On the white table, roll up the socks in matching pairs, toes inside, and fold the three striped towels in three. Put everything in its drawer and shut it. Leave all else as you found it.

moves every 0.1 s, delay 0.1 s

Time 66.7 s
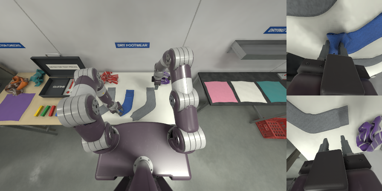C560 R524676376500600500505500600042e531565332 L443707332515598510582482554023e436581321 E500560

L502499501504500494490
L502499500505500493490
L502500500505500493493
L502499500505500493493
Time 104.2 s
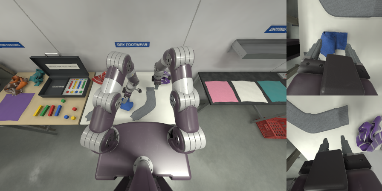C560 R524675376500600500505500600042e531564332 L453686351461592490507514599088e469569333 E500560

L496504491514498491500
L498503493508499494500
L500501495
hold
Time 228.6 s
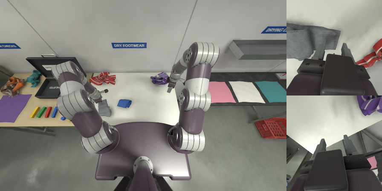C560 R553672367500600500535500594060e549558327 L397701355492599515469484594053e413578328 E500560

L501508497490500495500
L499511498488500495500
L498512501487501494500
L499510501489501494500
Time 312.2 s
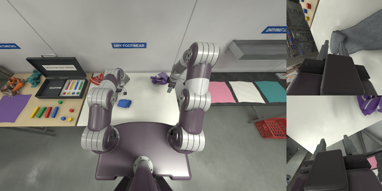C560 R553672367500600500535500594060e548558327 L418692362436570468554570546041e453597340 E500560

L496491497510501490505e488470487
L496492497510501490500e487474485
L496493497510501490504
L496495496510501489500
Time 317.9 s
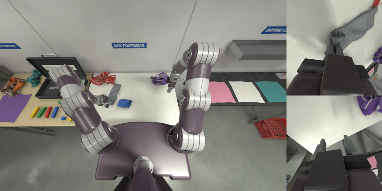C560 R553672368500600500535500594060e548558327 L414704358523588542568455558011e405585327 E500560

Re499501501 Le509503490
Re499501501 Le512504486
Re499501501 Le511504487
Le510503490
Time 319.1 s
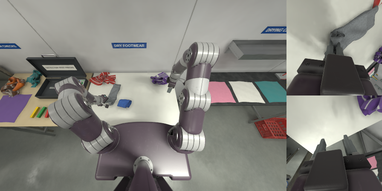C560 R553672367500600500535500594060e548558327 L412704353521589541568457559011e414587309 E500560

L485496460497498504500
L488497469496498505500
L493496479496499505500
L497495489494498506500
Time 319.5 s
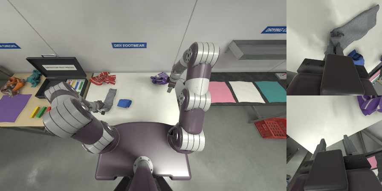C560 R553672368500600500535500594060e549558328 L406702339513591538569464563011e414584302 E500560

L500493496492496508500
L502492501491496510500
L503491502492496510500
L503492502492496510500
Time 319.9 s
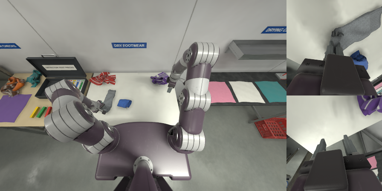C560 R553672368500600500535500594060e548558327 L406700338501596528569479569011e421579304 E500560

L503493502491496509500
L503494503490495509500
L502495504489495509500
L503496505489494509500
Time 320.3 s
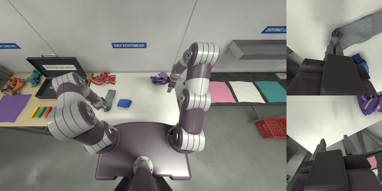C560 R553672368500600500535500594060e548558328 L407697340486598515566498575011e426575313 E500560

L503497505489494509500
L503497505489494509500
L503497505489494509500
L504498505489494509500
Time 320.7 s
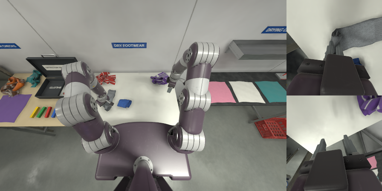C560 R553672368500600500535500594060e548557327 L408696342473596497558519579011e431574326 E500560

L504499506488495509500
L503499506488494508500
L503500506488494507500
L503501506488493507500
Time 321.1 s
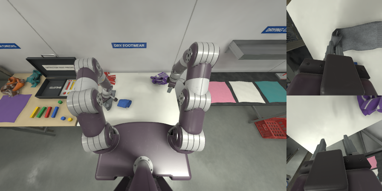C560 R553672367500600500535500594060e548557327 L409695345463590478548539579011e436579334 E500560

L503501506488493506500
L503502506488494506500
L503503506488494506500
L503503506488493506500
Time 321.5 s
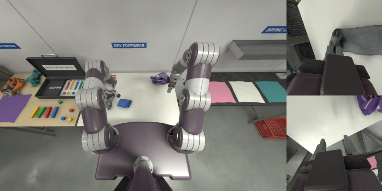C560 R553672367500600500535500594060e548557327 L411696348459581459537556574011e440590340 E500560

L503503506488493506500
L502503505488494506500
L502504504489495505500
L502504504489496504500
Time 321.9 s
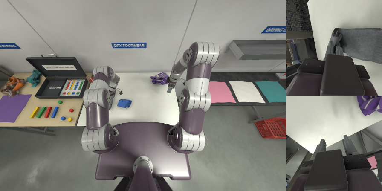C560 R553672367500600500535500594060e548557327 L412698351458569441525571566011e441604344 E500560

L502505504489496504500
L501506503490496504500
L501506503490496503500
L500504501493497502500
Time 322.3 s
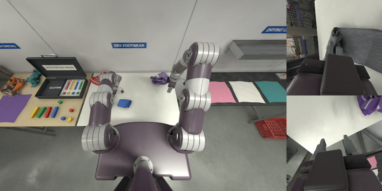C560 R553672367500600500535500594060e548557327 L413700353459557429517581555011e442623344 E500560

hold
hold
L500499498500500501500
hold
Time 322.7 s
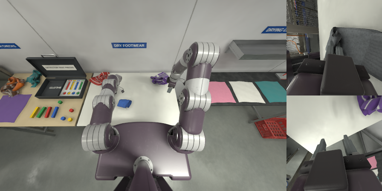C560 R553672367500600500535500594060e548557327 L413701353460553425516584552011e442627344 E500560

hold
hold
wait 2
L500498498
hold
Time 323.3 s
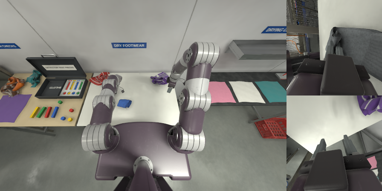C560 R553672367500600500535500594060e548557327 L413701353460553425515584552011e442627344 E500560

L499499498
hold
L500499498
hold
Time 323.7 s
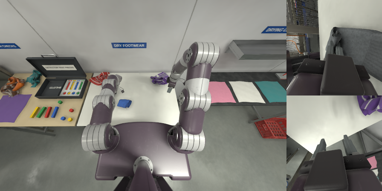C560 R553672367500600500535500594060e548557327 L413701353460553425515584552011e442626344 E500560

hold
L500499499500500500510
L500498500501500500500
L501497501502500499509
L502496503502500499500
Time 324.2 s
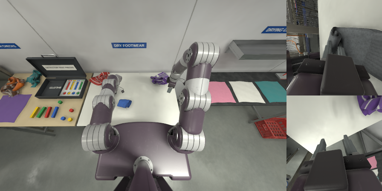C560 R553672367500600500535500594060e548557327 L413700353460554426515584552025e442625344 E500560

L502495505503500499504
L505492511505500499500
L508488515507500498500
L510486516508500498500
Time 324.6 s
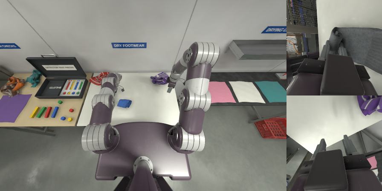C560 R553672367500600500535500594060e548557327 L415698357461559429517580557030e443621345 E500560

L509485514509500498508
L504486507511500497500
L500487500514501496506
L498488496516501496500
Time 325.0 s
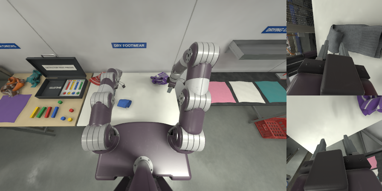C560 R552672367500600500535500594060e548557327 L417693362463570439520570568044e443605345 E500560

L497488494517500496506
L496488493516500495500
L495490493516501495506
L496493493516501496500
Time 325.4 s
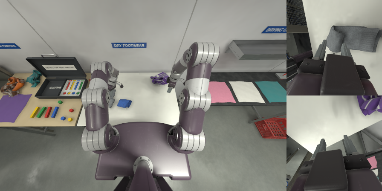C560 R553672367500600500535500594060e548557327 L416688360467584458524551583056e440585340 E500560

L497495493516500496505
L497496493515500496500
L498498494514500495504
L498499494513500495500
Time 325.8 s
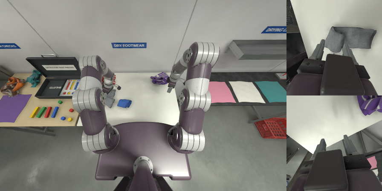C560 R553672367500600500535500594060e548557327 L414687357471593479527529592065e437574333 E500560

L498499493513500495506
L498499493513500494500
L498500493513500494505
L499501493513500495500
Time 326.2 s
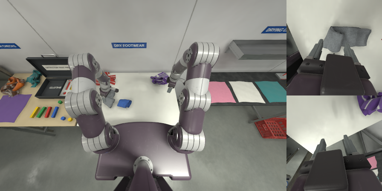C560 R553672367500600500535500594060e548558327 L414687355479598497529509595076e432568327 E500560

L499502493513499495505
L500502493514499495500
L500503493513500495500
L501502495508500497500
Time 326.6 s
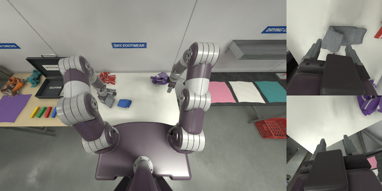C560 R553672367500600500535500594060e548558327 L413688353486598517528488595081e430569317 E500560

L500500497
hold
hold
hold
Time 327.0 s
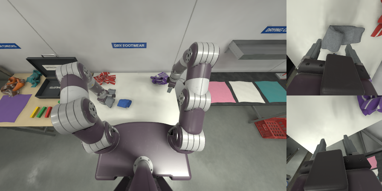C560 R553672368500600500535500594060e548558327 L413689352488597521528483595081e430569315 E500560

hold
L495515491502507497482
L490530486504512495480
L491532489504509495500
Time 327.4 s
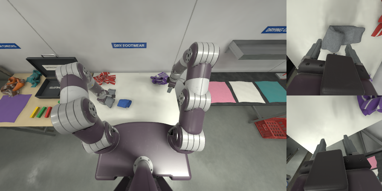C560 R552672368500600500535500594060e548558327 L411693350492597523533481592060e425574314 E500560

L496525495503503497500
L500518499503500499500
L502511500503500500500
L502505499
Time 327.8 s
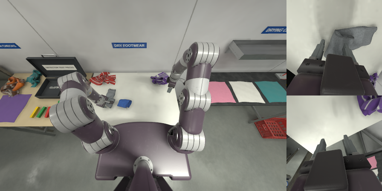C560 R553672368500600500535500594060e549558327 L410703349497596528537475590061e423583312 E500560

hold
hold
hold
L501502501501500499489e498503502
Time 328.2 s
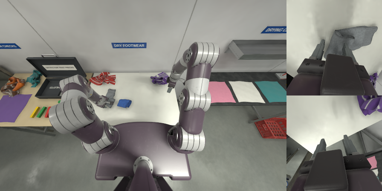C560 R553672368500600500535500594060e548558328 L410704349496596529537475589060e423583312 E500560

L502501503503500498478e497503501
L502501504505500498500e498504499
L502500502505500498490
L502500502505500498490
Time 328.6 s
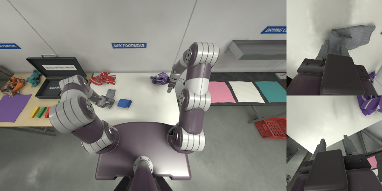C560 R553672368500600500535500594060e548558328 L410704351499594534537469588030e422584311 E500560

L501500501506500498490
L501500502507500497490
L502500502506500497490
L502500502506500497490
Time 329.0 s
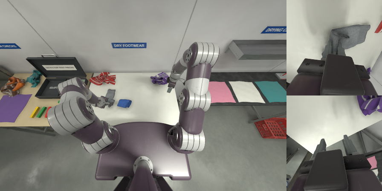C560 R553672368500600500535500594060e548558328 L411703352502591542535460585013e421586309 E500560

L501499502506500498494
L501500500504500499494
hold
L501500499
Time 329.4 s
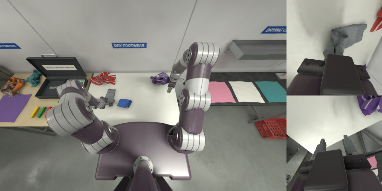C560 R553672368500600500535500594060e548558328 L411703353504588548534454582009e420587307 E500560

hold
hold
L494500477499500500500
Re501500500 L488500456497499501500e486493482
Re501500500 L485499448496499502500e482490480
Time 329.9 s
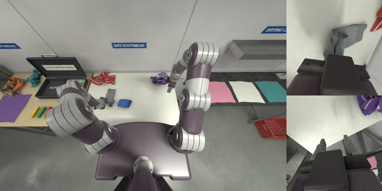C560 R553672367500600500535500594060e548558327 L410703346504588547534454582009e418585303 E500560

Re500499500 L486498451496499502500e483491481
L488498456496499502500e487493479
Re500500501 L490498461496499502500e490494480
Re499501500 L492498467496499502500e491494485
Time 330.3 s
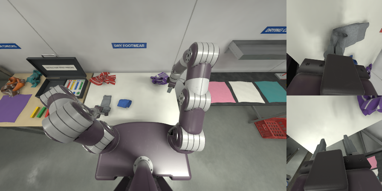C560 R553673368500600500535500594060e549558328 L404703328501590543534459585009e412583294 E500560

L493498473496499502500e493494488
Re500500500 L495497481495500502500e497494494
L497496488495500503500e504493497
L498495494493499504500e513492503
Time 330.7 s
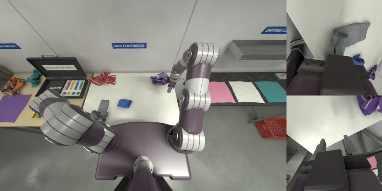C560 R553672368500600500535500594060e549558328 L401702318499592538535465587008e410580291 E500560

L500494498490498505500e519490507
L501492501488498505500
L501491503488498505500
L501491503488498505500
